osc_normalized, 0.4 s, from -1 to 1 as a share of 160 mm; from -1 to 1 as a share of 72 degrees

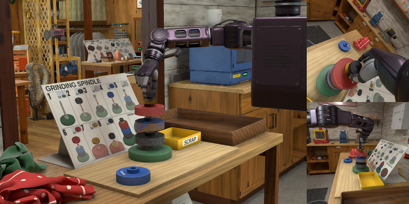R 543 -131 1090, 0 0 -100, -3 100 0, 23, tips 14 16 105, 13 64 105, 5 38 53, -8 36 47, -18 35 43. Base. Camera -282 1151 1325, 53 -83 -17, -85 -53 -2

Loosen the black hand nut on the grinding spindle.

[0.003, 0.001, 0.000, 0.003, 0.001, 0.164, 0.31, 0.010, -0.134, 0.025, -0.007, 0.133, 0.024, 0.000, 0.000, 0.000, 0.000, 0.000, 0.000, 0.000, 0.000, 0.000, 0.000, 0.000, 0.000]
